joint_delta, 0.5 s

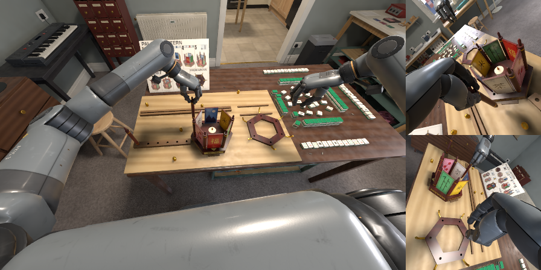R joints -13 76 27 109 107 -80 -45, 452 -443 267, 1 0 -100, 57 82 1, 11, tips 17 33 123, 25 60 125, 6 60 124, -13 40 67. L joints 65 32 -51 79 99 -76 -49, 588 -28 209, -3 -2 -100, 19 98 -3, 6, tips 17 -35 123, 24 -58 125, 6 -58 125, -13 -42 57. Torso joints 647. Base. Head -8 58. Camera 119 -10 647, 53 -8 -84, -14 -99 0

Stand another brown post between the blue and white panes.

R502500498497501500499499t500500500i500499500m500499500r500500500 L513445489475490502483494t502483494i499509497m500508496r500500500 B500500500
